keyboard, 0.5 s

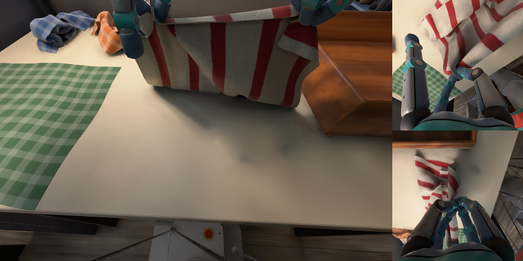R 114 51 183, 0 100 3, -75 2 -67, 0, tips 0 -3 122, 6 0 125, 0 3 126, -10 0 118. L -47 56 201, 0 100 5, 100 0 -4, 0, tips 0 8 123, 83 0 119, 0 -6 123, -75 0 122. Base. Head 3 54. Camera 211, 0 81 58, 100 0 0

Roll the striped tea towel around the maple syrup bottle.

R> d2 r12 w55 k1 L> d1 r10 w50 k2 x1
